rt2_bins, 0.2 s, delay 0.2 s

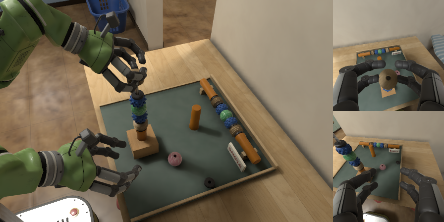R 418 -163 228, 78 15 -60, 19 -98 0, 53, tips 18 -34 146, 18 34 147, -18 34 147, -18 -34 147. L 516 -5 325, 77 -20 -60, -26 -97 0, 17, tips 18 19 128, 18 -13 127, -18 -26 130, -18 26 130. Base. Camera 402 -460 731, 23 61 -76, 94 -35 1

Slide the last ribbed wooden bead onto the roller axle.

0 128 128 128 128 128 128 148 128 128 128 128 128 128 128 128 128 128 128 128 127 128 114 128 128 128 222 128 128 128 128 128 128 128 128 128 128 128 128 128 128 128
